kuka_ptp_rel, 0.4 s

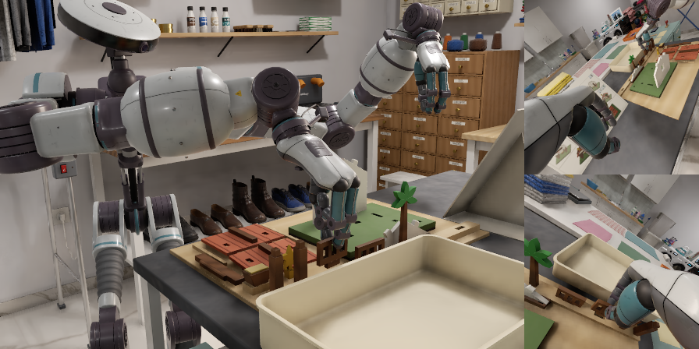R joints 128 -1 -84 80 56 -79 65, 793 313 96, 3 1 -100, 96 29 3, 0, tips 21 47 153, 24 69 155, 9 54 81. L joints -14 65 101 98 96 -105 -21, 335 776 237, 0 -1 -100, -99 15 0, 25, tips 21 -35 154, 30 -80 155, 6 -80 155. Torso joints 291. Camera 1518 12 396, -94 24 -24, 26 97 -3

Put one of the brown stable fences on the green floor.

R: PTP_REL {A1 -0.02, A2 1.63, A3 1.36, A4 3.91, A5 4.40, A6 5.30, A7 -11.37}
R: SET_middle({middle_x 0.0, middle_y 1.1, middle_z -2.0})
L: PTP_REL {A1 0.03, A2 0.08, A3 0.15, A4 -0.09, A5 0.03, A6 -0.12, A7 0.01}
SET_torso({t1 -1.3})
